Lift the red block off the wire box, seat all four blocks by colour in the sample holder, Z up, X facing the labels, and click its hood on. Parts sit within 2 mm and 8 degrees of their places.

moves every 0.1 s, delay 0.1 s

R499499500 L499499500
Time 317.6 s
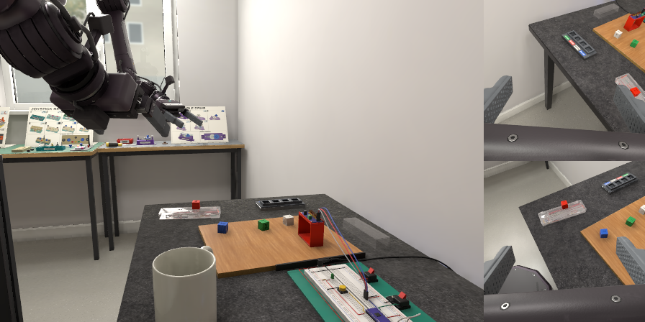C510 R453508390517553583598501480110e392420301 L457515527580549465460498408110e383408558

B499501498
R499500499 B498503494
B496506488
B494509482
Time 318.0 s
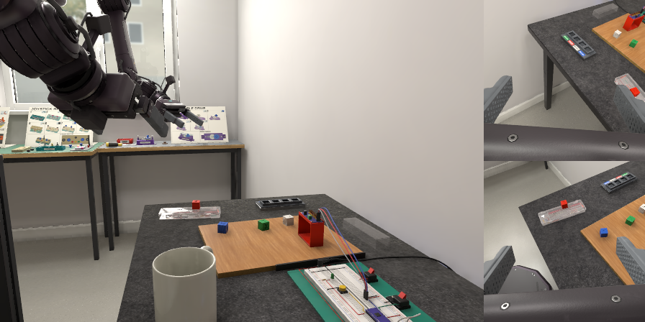C510 R452508389518553583598501478110e390420301 L458515527579549464459498409110e384408558

R498499501 B492512476
B491515471
B489518465
B487521459
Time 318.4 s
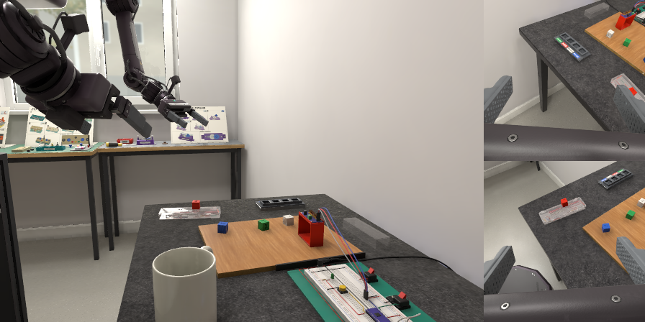C510 R445508388524553581596501471110e378420305 L462515525576549457452498412110e390408562

B485524454
B484527449
B483529444
B482531440
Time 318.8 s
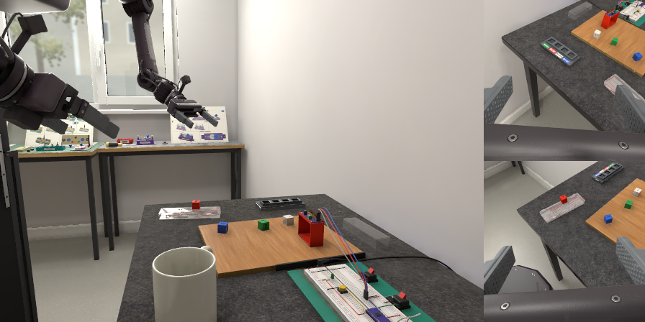C510 R431508388538553576589501455110e349420319 L470515520568549445438498422110e407408569

B481533436
B480535432
B479537429
B478539426
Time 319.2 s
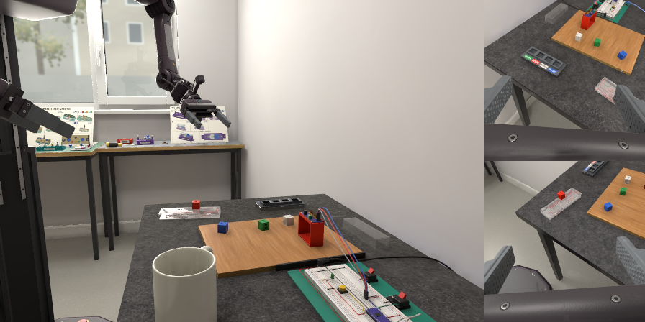C510 R414508392552553566578501437110e319420340 L479515513555549432423498436110e428408573

B477540423
B476541421
B476542419
B476543417
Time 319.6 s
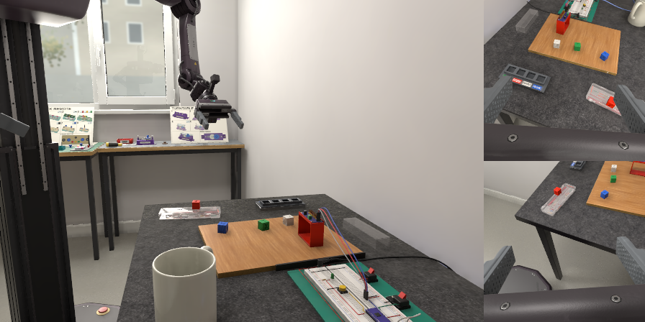C510 R394508400567553552561501421110e290420373 L488515502537549421410498456110e452408573

B476544416
L500500500 B475545416
B475544416
B475544417
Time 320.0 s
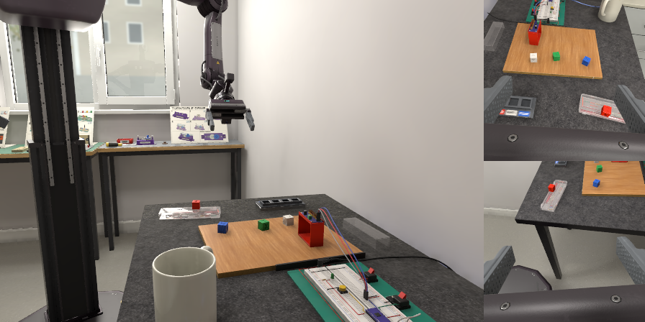C510 R379508412577553535541501409110e274420403 L493515490518549415402498478110e471408568

B476544417
B476543418
B476542419
B477541422
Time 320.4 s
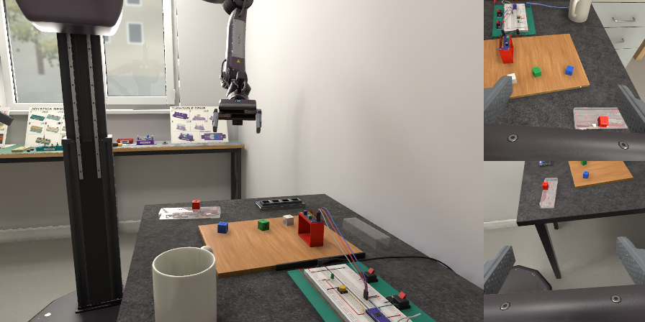C510 R366508429583553515517501401110e261420447 L495515475496549413400498503110e494408557

B478540424
B478538426
B479536430
B480534434
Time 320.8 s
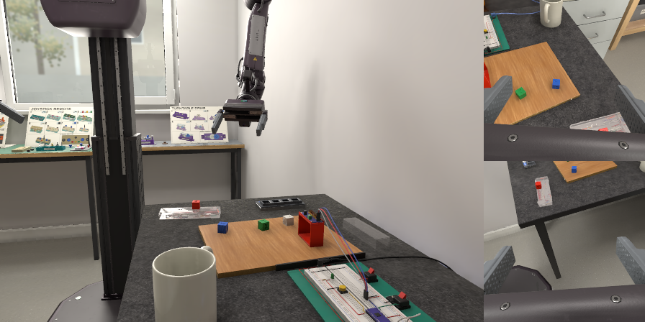C510 R357508449584553493491501400110e261420499 L494515461474549417404498529110e516408537

B481533437
B482531441
B484528446
B485525451
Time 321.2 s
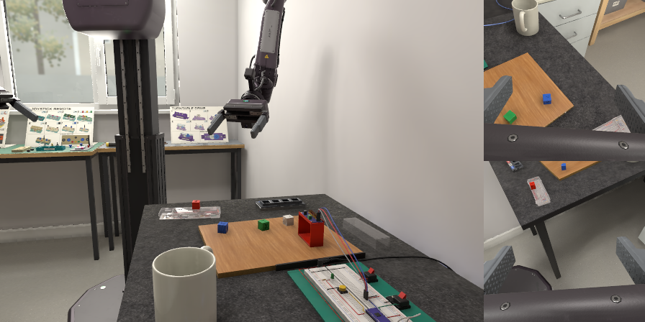C510 R354508464582553478473501404110e269420531 L491515450459549423411498546110e526408522

B486522456
B488520461
B489517467
B491514472
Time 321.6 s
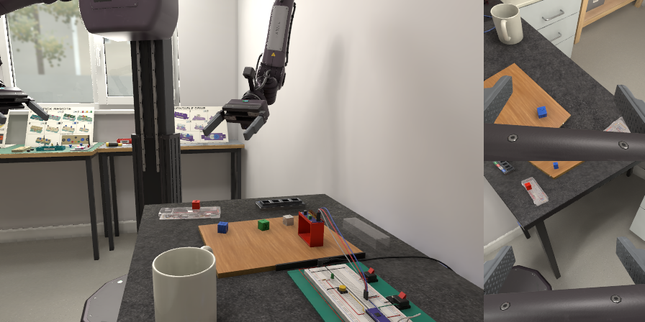C510 R353508473579553469462501407110e276420547 L488515445451549428417498555110e531408513

B493511478
B495508484
B496505490
hold
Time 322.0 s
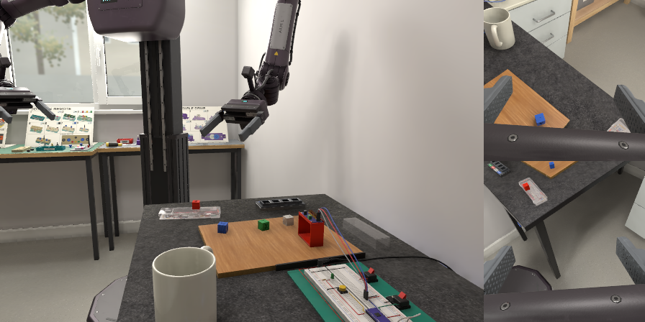C510 R354508478576554464457501410110e281420558 L486515442447549431420498560110e533408506

hold
hold
hold
hold
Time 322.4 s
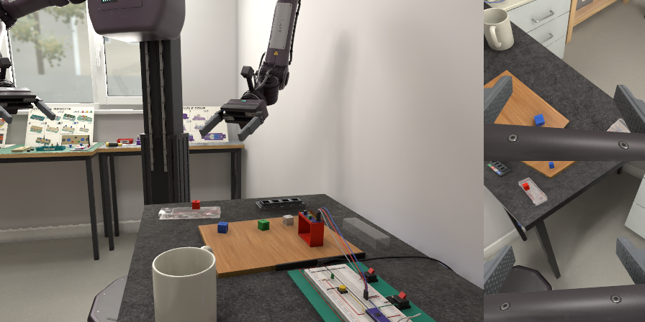C510 R353508479576553464457501410110e282420559 L486515442446549431420498561110e534408506

hold
R500501501 L500501501
R500507501e500508499 L500506501e500507500
R500515501e500516500 L500514501e500515499
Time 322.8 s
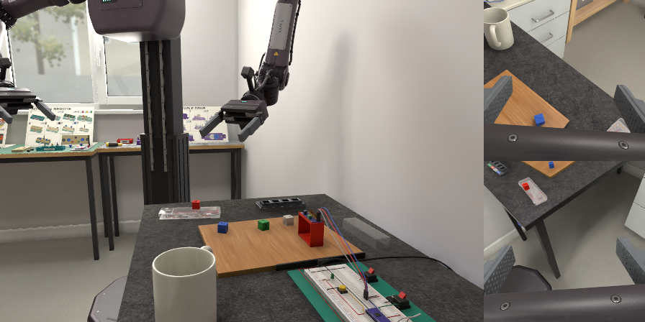C510 R354508479576553464457501410110e282420559 L486516442446549431421498561110e534408506

R500521501e500522499 L499521501e500522501
R500525501e501525498 L499525500e500527503
R500525501e501525498 L500526502e500527503
R499522501e500523499 L500521501e500523500
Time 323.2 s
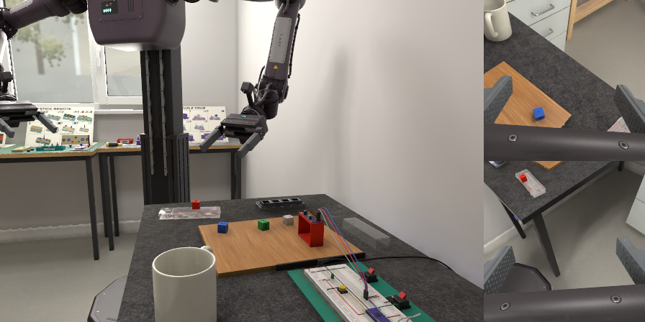C510 R354520479576553464457501410110e282431559 L486528441446549431421498561110e534421507

R499521501e500522500 L500521501e500521499
R499521501e500522500 L500521501e500522499
R500517501e500520501 L500517501e500517497
R500509501e499513501 L500509501e500509496
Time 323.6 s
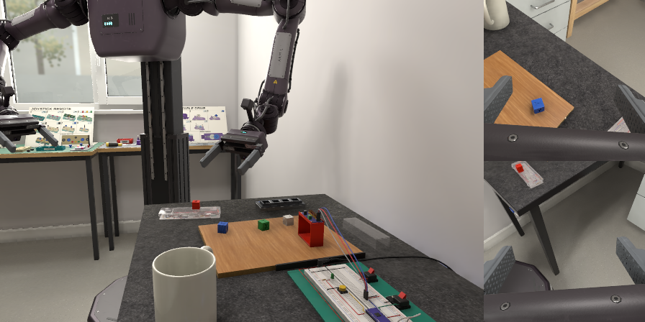C510 R354529479576553464457501410110e282441559 L486537442446549431420498561110e533429506

hold
hold
hold
hold
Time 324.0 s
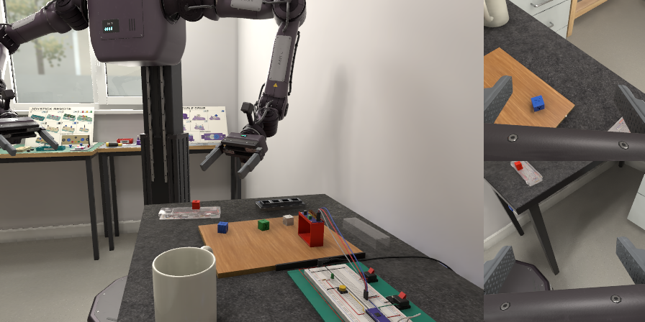C510 R353530479576553464457501410110e282442559 L486537442446549431420498561110e534430506

hold
L498501503500498500460
L495503506501496499460
L492507511501492499460
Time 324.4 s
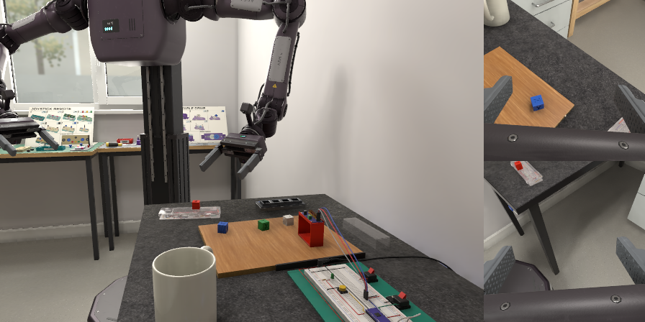C510 R354530479576553464457501410110e282442559 L486538442448550431419498559110e534430506

L488510515502488498500
L485513519503485498460
L483514521503483498460
L483515522503482498468
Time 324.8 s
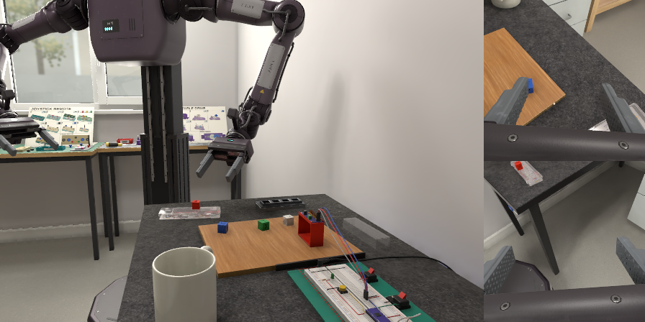C510 R354530479576553464457501410110e282442559 L479544450466554423408498539061e533439513

L483515522503482498500
L483515523503483498500
L483514522503483499500
L484513520504484499500
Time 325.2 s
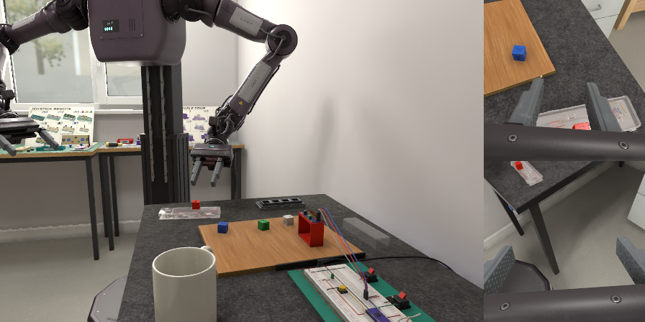C510 R353530479576553464457501410110e282442559 L472550459489558420401499513044e528454525

L487511517503487499500
L491508513502491500500
L495505508501494500500
L498502504
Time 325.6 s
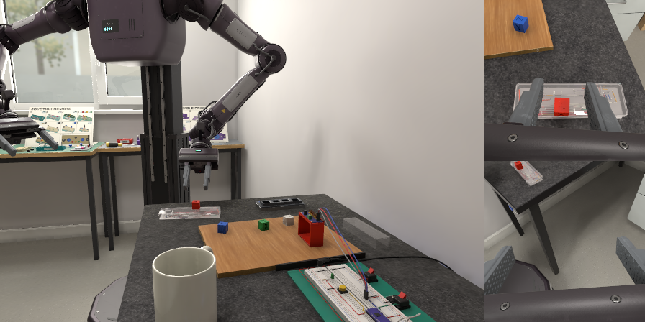C510 R353530479576553464457501410110e282442559 L467554465501561421400500498044e521463533

L500501502500499500500
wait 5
L501499501
hold
hold
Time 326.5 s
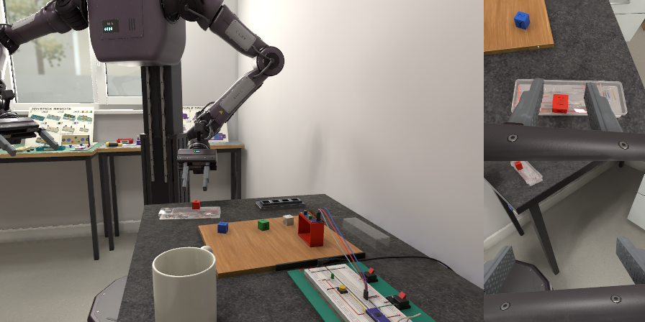C510 R353530479576553464457501410110e282442559 L467554465502561421400500497044e521464534

hold
L501504499
L501509499
L501515498
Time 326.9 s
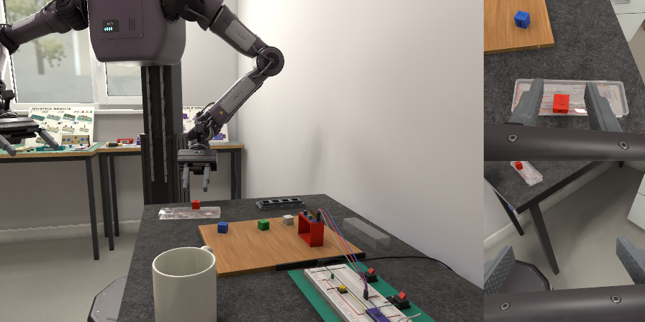C510 R353530479576553464457501410110e282442559 L467556465502561421400500497044e520464533

L502519499
L501517499
L500512500
L501505501
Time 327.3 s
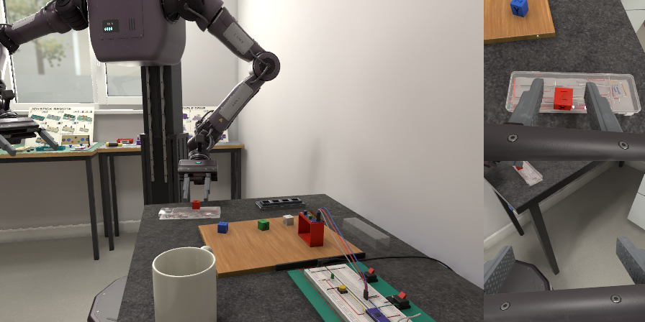C510 R353530479576553464457501410110e282442559 L467564464502561421400500497044e516468534

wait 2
L500500500500500500460
L500500500500500500460
L500500501500500500460
L501499501
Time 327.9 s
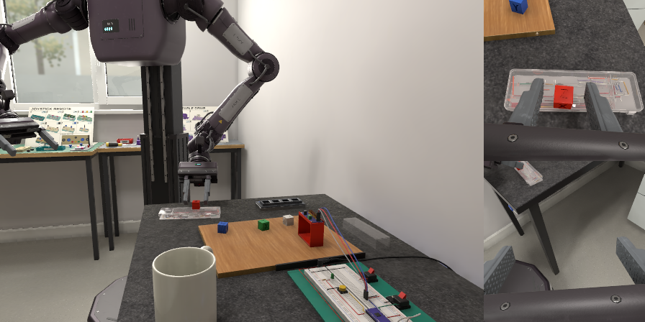C510 R353530479576553464457501410110e282442559 L467564464502561421400500497044e516468534

hold
L501500500500500500466
L500500501
hold
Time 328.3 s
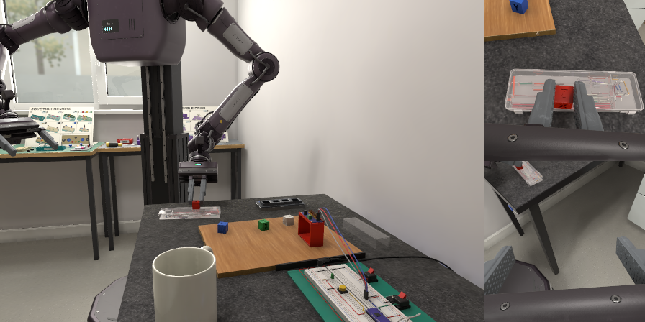C510 R353530479576553464457501410110e282442559 L468564464502562421400500497019e517468534

L500499501
L500496500
L501492500
L501487501
L501483501
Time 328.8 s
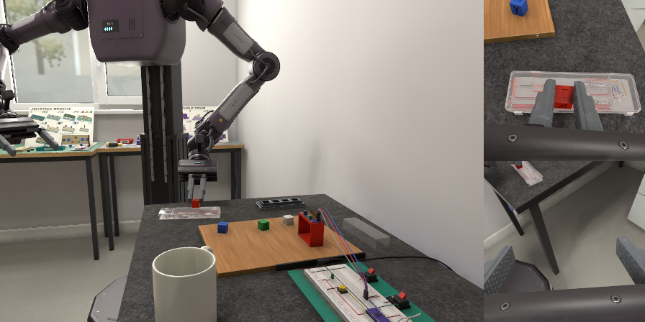C510 R353530479576553464457501410110e282442559 L468561464502562421400500497019e518466534

L501485501
L500490501
L500495500
hold
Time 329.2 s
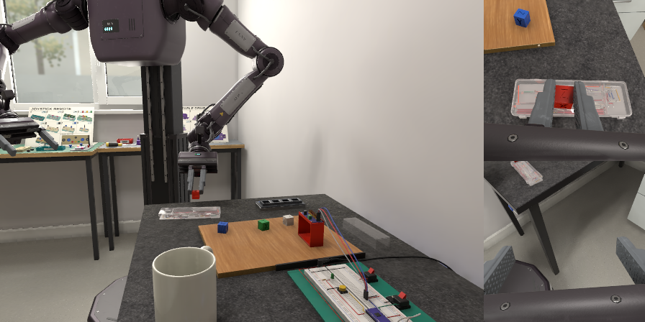C510 R353530479576553464457501410110e282442559 L468556464502562421400500497019e520464533

hold
hold
L506499503
L514499504500499500500
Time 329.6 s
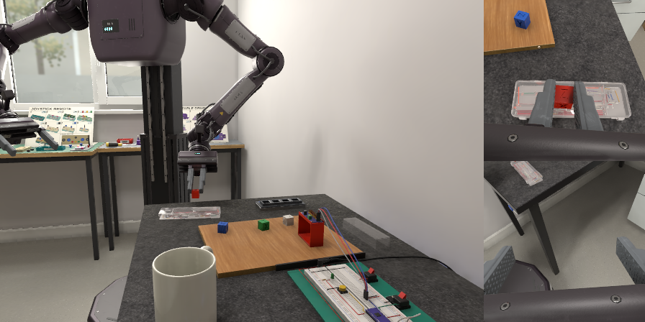C510 R353530479576553464457501410110e282442559 L468556464502562421400500497019e521463533

L525499506500498500500
L535499508499496500500
L544499511499496500500
L549500513500496500500
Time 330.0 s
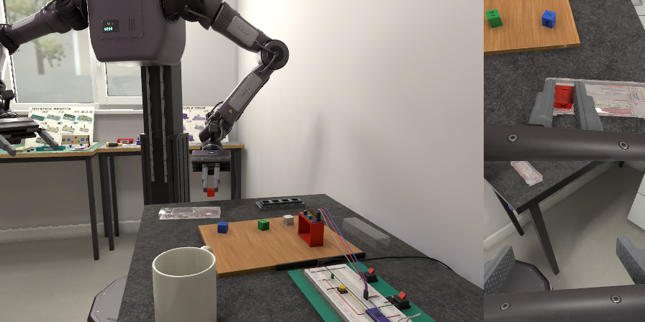C510 R353530479576553464457501410110e282442559 L483555468506561421400500493019e526456532

L552499513500495500500
L552499513500495500500
L552499513500495500500
L551499513500495500500
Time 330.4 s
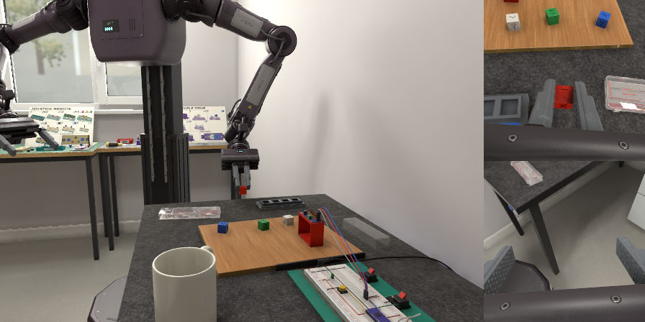C510 R353530479576553464457501410110e282442559 L503555473510562422401500487019e530449530

L551499513500495500500
L550500513500495500500
L543505511500496500500
L533510509500497499500
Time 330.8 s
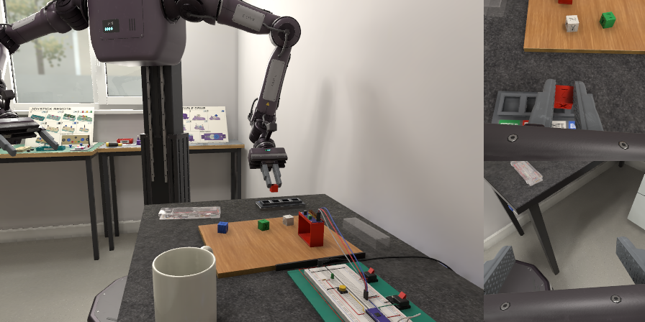C510 R353530479576553464457501410110e282442559 L525556478515562423402499480019e533442527

L518512505
L506511502500499500500
L500507502
L499502501
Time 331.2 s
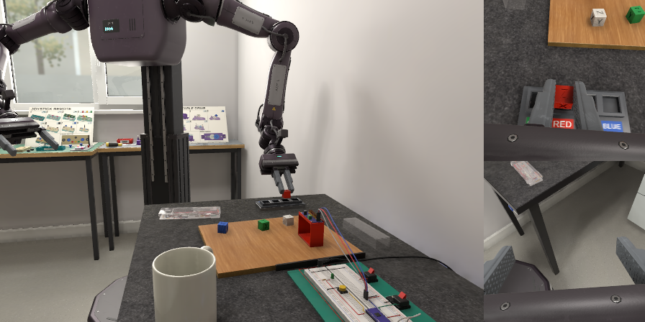C510 R354530479576553464457501410110e282442559 L532561479517562423403500477019e531445530

hold
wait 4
L499499501
hold
hold
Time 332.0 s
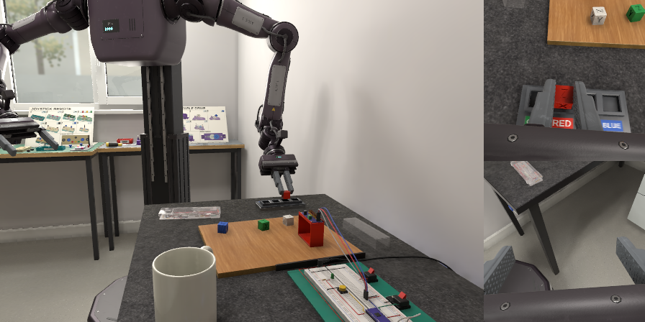C510 R354530479576553464457501410110e282442559 L531561479517562423403500478019e531445530

hold
L500500501500499500500
L500502500500498500500
L500503499500498500500
L500503499
